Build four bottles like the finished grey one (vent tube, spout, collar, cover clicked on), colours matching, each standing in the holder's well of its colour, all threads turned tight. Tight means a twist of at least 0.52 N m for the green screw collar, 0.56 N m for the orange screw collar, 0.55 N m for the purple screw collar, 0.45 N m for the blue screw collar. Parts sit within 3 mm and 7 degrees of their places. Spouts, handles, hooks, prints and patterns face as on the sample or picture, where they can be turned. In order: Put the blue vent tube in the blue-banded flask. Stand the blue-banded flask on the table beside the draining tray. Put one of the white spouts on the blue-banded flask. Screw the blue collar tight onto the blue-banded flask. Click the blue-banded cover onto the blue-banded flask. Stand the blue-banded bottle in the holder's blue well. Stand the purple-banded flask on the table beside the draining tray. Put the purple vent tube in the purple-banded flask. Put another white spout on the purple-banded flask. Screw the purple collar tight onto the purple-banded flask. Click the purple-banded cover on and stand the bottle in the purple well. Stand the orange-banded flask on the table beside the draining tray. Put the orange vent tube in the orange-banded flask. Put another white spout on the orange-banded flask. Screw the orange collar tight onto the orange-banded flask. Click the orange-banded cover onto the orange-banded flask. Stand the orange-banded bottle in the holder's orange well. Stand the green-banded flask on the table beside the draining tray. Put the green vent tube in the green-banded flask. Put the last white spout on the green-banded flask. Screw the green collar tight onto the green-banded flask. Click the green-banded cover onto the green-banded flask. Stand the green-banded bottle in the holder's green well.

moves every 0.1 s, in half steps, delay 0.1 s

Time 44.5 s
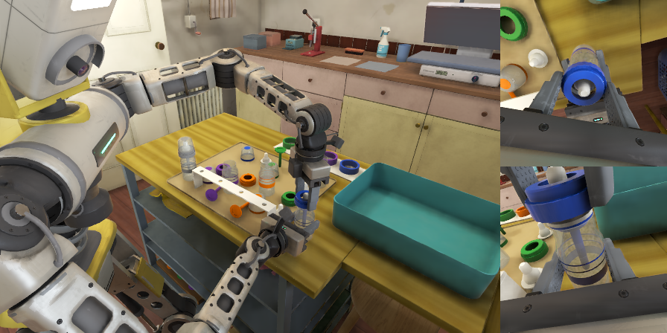C532 R537637406567519572573500432050e468620302 L534620402500600500531500405055e486550455

L501514502
L501516502
L500516500
L500514500
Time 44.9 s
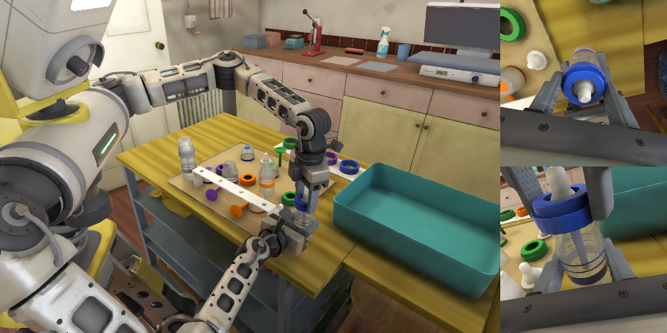C532 R537637406567519572573500432050e468620302 L534623402500600500531500405055e486552454

L500512500
hold
hold
L500504500501526502500
L501504502499556503500
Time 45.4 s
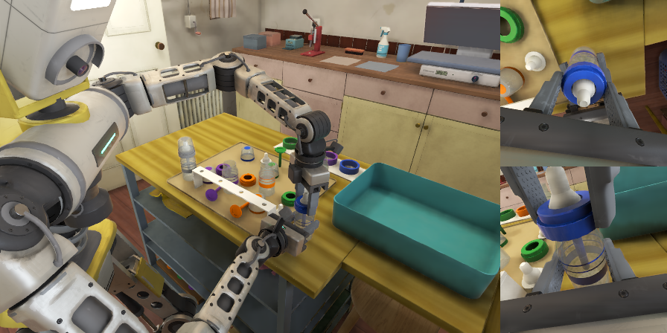C532 R537637406567519572573500432050e468620302 L534624402501600500531500405055e486553454

L501504502498584501500
L498504501500602500500e499504503
L500504500500610500500
L500504500500612500500
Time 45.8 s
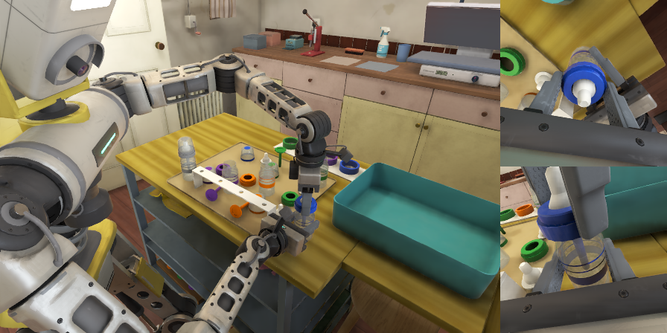C532 R537637406567520572573500432050e468620302 L534624402500600500486500401055e486554455

L500504500498612501500
L500504500498612501500
L500504500498612501500
L500504500498614501500e500500500
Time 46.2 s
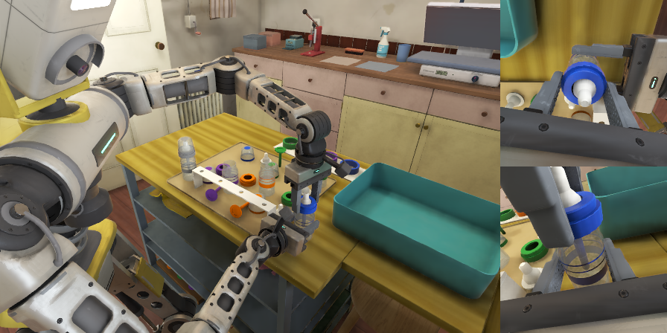C532 R537637406567519572573500432050e468620302 L534624403500600500419500442055e486555455

L500504500498614501500
L499504498500612500500
L499504498501612502500
L499504498499612503500
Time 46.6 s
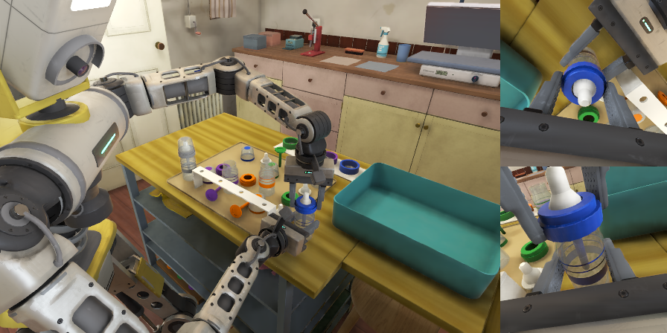C532 R537637406567519572573500432050e468620302 L534624403501600500402501519055e486556455

L500504500499612503500
L498504501499612503500
L497504499499612503500
L497504499501612502500
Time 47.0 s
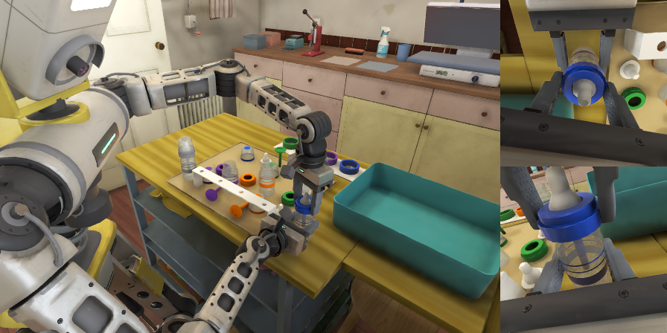C532 R537637406567520572573501432050e469620302 L534624402500600500455500589055e486557455

L497504499501612502500
L498504501499610503500e500502500
L498504501499596503500
L498504501501574502500
